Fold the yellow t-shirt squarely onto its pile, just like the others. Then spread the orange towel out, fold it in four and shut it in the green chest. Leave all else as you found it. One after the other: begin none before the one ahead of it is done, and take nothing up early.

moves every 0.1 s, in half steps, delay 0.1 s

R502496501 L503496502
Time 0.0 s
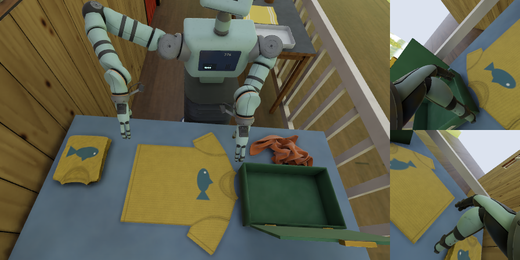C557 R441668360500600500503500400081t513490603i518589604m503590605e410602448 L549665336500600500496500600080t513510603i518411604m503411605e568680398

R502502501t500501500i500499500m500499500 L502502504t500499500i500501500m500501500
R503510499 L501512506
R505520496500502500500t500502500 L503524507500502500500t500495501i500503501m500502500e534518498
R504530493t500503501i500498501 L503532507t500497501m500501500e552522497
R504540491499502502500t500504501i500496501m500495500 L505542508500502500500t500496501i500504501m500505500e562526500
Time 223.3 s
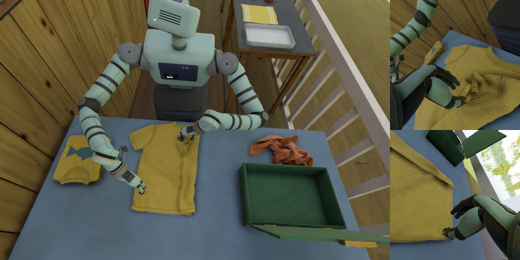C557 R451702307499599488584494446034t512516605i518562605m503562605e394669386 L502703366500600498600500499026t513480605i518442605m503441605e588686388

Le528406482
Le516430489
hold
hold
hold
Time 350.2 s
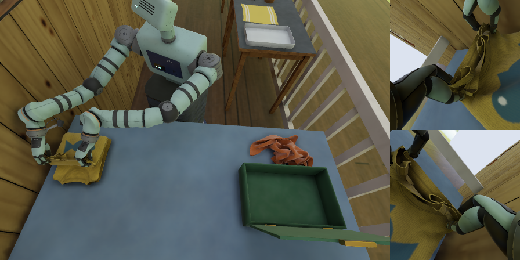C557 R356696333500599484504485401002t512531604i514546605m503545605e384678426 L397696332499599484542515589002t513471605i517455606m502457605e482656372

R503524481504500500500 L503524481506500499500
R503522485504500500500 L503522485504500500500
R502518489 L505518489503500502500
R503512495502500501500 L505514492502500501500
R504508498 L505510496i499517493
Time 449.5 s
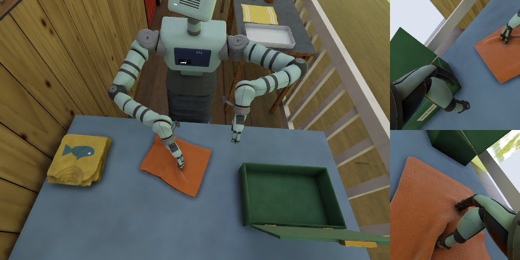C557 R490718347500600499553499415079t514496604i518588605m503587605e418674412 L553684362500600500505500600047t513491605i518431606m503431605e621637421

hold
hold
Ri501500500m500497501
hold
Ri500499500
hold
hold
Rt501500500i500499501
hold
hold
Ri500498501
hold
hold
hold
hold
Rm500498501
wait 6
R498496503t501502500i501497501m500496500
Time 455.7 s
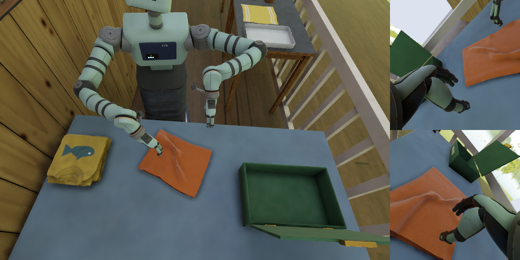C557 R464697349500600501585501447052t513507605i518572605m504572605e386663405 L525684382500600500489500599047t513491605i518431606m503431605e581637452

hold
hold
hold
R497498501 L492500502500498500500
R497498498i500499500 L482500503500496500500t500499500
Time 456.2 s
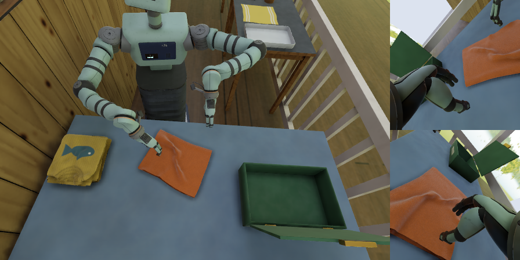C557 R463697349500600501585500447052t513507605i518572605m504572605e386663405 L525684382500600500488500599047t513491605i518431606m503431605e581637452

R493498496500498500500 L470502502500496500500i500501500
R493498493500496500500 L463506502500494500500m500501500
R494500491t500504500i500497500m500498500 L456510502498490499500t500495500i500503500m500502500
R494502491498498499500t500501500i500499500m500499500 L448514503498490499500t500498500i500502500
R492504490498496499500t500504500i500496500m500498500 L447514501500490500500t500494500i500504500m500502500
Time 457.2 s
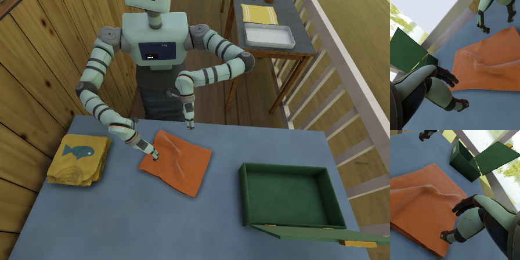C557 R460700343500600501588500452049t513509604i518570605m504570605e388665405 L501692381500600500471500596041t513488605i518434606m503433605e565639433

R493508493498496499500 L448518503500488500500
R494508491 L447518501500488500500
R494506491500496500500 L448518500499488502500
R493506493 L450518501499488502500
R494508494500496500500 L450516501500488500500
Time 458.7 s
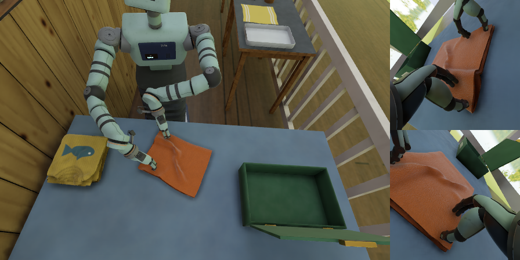C557 R456715337500600500591500459049t513509605i518570605m504570605e394671406 L471715381501600500445500584042t513488605i518434606m503433605e527648417

hold
hold
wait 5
L501498503
R501500503 L501500503
R501502503
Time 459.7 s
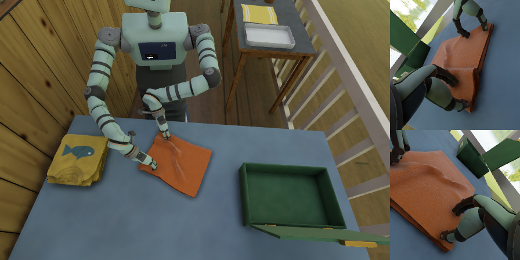C557 R456716337500600500591500459049t513509605i518570605m504570605e394671406 L471716381500600500446500584042t513488605i518434606m503433605e527649417

R501504506
R501504506 L501500503
R501504503
R501506503i500499500
L502500501
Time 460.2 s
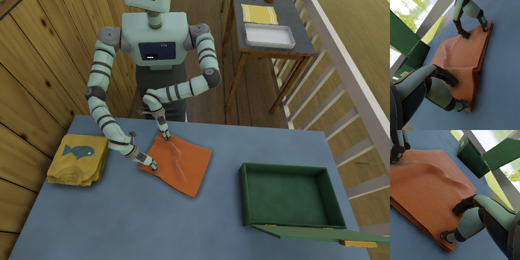C557 R456717338500600500591500459049t513509605i518570605m504570605e395672406 L471716381500600500446500584042t513488605i518434606m503433605e527650417

hold
L502500501
R501504503t500504500i500497500m500499500 L501500503t500495500i500503500m500501500
Rt501514499i500491500m500496500 Lt501486498i500509499m500505499
Rt502523496i500485498m500493499 L502500501t501477495i500515497m500508498
Rt502524495i500484498m500491499 L500502500i500514497m500508498
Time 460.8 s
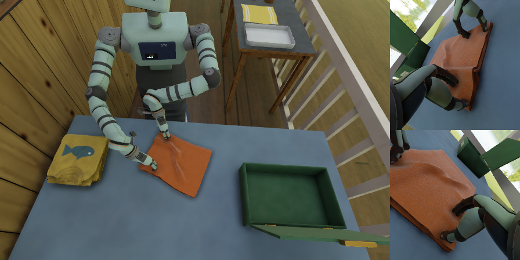C557 R457717338500600500591500459048t513509605i518569605m504569605e395672406 L471717381500600500446500584039t513486605i518435606m503434605e527650417

R498504503t501514497i500489498m500492499 Lt500491498i500508499m500506500
Rt500503500i500495500m500495500 Lt500501501i500502501
Rt499497502m500497501 Lt500505502i500499501
Rt499495502i500499501 L501500503m500502501
R498504503m500498501 Lt499504501
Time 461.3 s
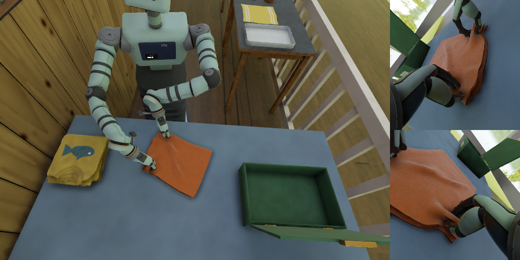C557 R457718338500600500591500459017t514528603i518556605m504559604e395672406 L471718381500600500446500584013t514471602i518447604m503443604e527651417

Rt499496501 Lt499503501
L499502502t499503501i500498501
Lt500503501
Rt500497501 L501502503t500503501
R498504503t500496501
Rt500496501i500501500 Lt500503501i500498500
Rt500493501i500505500m500503500 Lt500506501i500495501m500497500
Rt500489501i500509501m500507501 Lt500509501i500491501m500494500
Rt500488501i500510501m500508501 Lt500510501i500491501
Rt500489501i500509501m500508501 Lt500510501i500491501m500494501
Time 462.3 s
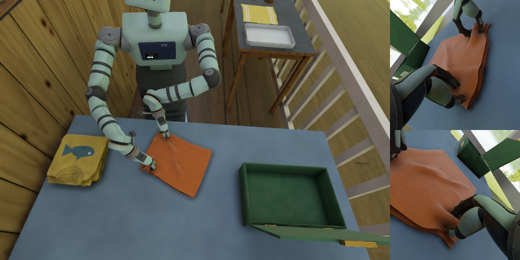C557 R456717338500600500591500459027t513520604i517560605m504561605e395672406 L471717381500600500446501584023t513478604i517443605m503441604e527651417

R502504501t500491500i500508500m500507500 Lt500509500i500492500m500495501
R502504501t500492500i500507500
Rm500504501 Lt500506500i501494500m500496501
Rt500501500i500501500m500502501 Lt500500501i500498500m500498500
Rt501512499i500493499m500497500 Lt501490499i500506500m500502500
Rt501522496i500487498m500494499 Lt502480496i500512498m500506499
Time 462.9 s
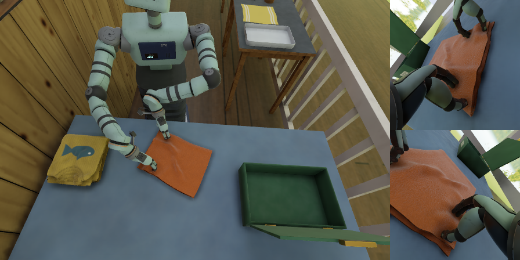C557 R456717338500600500591500459044t513511604i517567605m504567605e395672406 L471717381500600500446501584035t512485604i518436605m503437605e527651417

Rt502527494i500483497m500491499 Lt502475493i500516497m500508499
Rt502522494i500486497m500492499 Lt502479493i500514496m500508498
Rt501510498m500494500 Lt500491498i500507499
R498502503t500503500i500494499 Lt500501501i500501500m500503500
Rt500499501i500497500m500499501 Lt499507504i500498502m500500502
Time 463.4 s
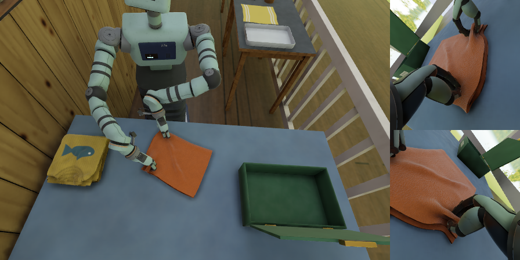C557 R457718337500600500591500459012t513533601i518555604m504559604e395672406 L471718381501600500446500584000t515460598i518451602m503446603e527651417

R500504504t500498501 Lt499507504m500500502
Rt500497501i500498500 L499502502t499507503i500497501
Rt500496502i500499501 Li500498501m500501501
Rt500496502i500500501 Lt500504501
Rt500496501 Lt500505502m500500501
Rt500495501i500502500m500501501 Lt500507502i500496501m500498501
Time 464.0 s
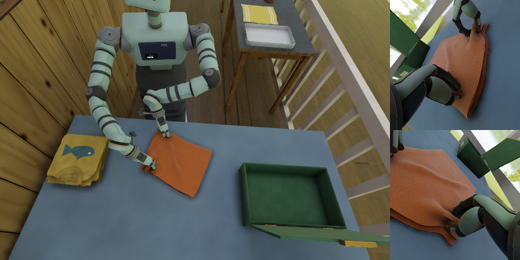C557 R457718338500600500591500459015t512528603i518555605m504558604e395672406 L471718381501600500446501584006t513467602i518450604m503447604e527651417

Rt500493501i500503500 Lt499510502i500494502m500497501
Rt500492501i500504500 Lt499510502i500493502m500496501
Rt500492501i500504501 Lt499511502i500493502m500496501
Rt501493501i500504501m500501501 Lt500511501i500492501m500495501
R499504502t501493501i500504501 Lt500511501i501492501
Ri500504501 L502502501t500511501i501491501m500495501
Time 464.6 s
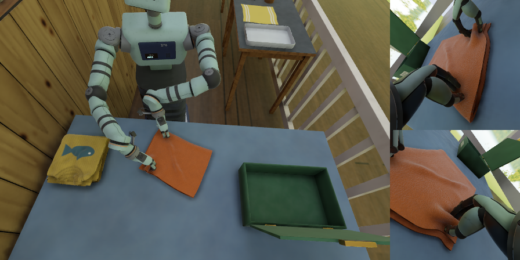C557 R457717338500600500591500459023t512522604i518557605m503558605e395672406 L471718381500600500446501584013t512473604i517448605m504446604e527651417

Rt500502500i500499500m500499500 Lt500508502i501494502m500496502
Rt501512498i500494499m500497499 Lt501497500i500501500m500499501
Rt502521494i500488497m500494498 Lt502486497i500508498m500503499
Rt502523492i500486496m500493498 Lt503478493i499513496m500506498
Rt502518493i499488496m500493498 Lt502478492i499513496m500507498
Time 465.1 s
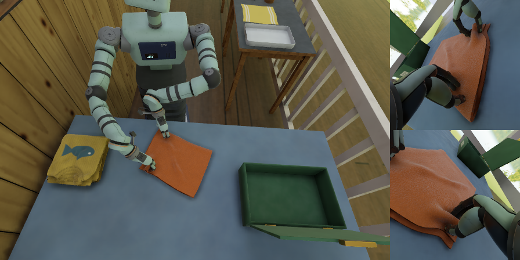C557 R456718338500600500591500459014t513528603i518553604m503556604e395672406 L471717381500600500446500584016t513475604i518447605m504445604e527651417

Ri499489496m500495499
Rt503514495i499489496m500495499 L501502503i500507497m500505499
Rt503515494i500488496m500495499 Lt502493497i500508497
R498504503i500487496m500494499 Lt500514506i501494503m500497503
Rt503514495i500488496 L499502502t500514505i500492503m500495503
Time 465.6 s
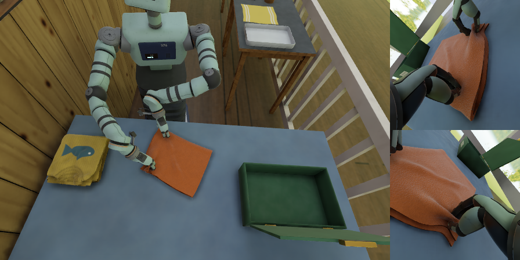C557 R457718337500600500591500459007t511533602i517552604m503553604e395672406 L471718381500600500446501584000t513459599i518454603m504452603e527651417

R501498503500500500500t503513496 L502498501i500491503m500494503
L502498501t500510503i500491503m500494503
Rt503514495 Lt500509502i500492502
Ri499488496m500494498 Lt500509502m499495503
Li501494501
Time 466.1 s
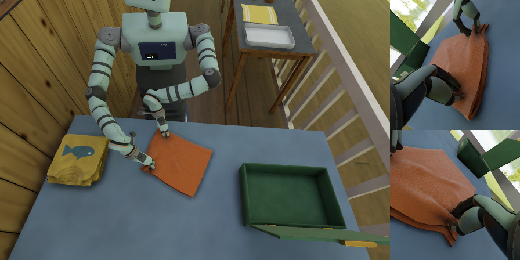C557 R457717337500600500591500459006t512533603i518551605m503552605e395672406 L471717381500600500446500584009t513471604i517449605m504449605e527651417

Rt502511496i499490497m500495498 Lt500506501i501494501
Rt503514495i499488496m501494498 Lt500499501i501502501m500502501
Rt503518492i499485494m501493497 L502496501500504500500t500493499i500505499m500503499
Rt504519492m500492497 L501488503500508500500t501491497i500506498m500503498
Ri498485494 L500480504500512500500t500495498i500502498m500501498
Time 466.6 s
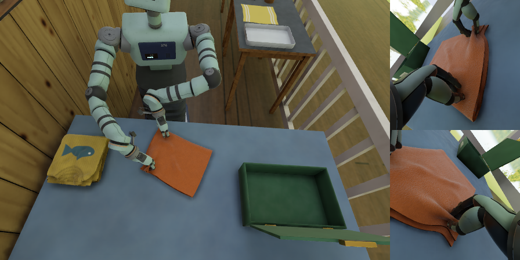C557 R457717337500600500591500459006t512533603i519550605m504551605e395672406 L471717381501600500447501585008t513471604i518450605m503450606e528650417

L500474504500518500500t500503500i500497500m500497500
L500478507500524500500t499513502i500489501m500490501
Rt504520491 L500484507500528500500t499509502i500493501m500494501
Ri499484494 L499490509499530502500t500511501i500491501m500491500
R499500502 L499494509497530501500t500504500i500498500m500498500
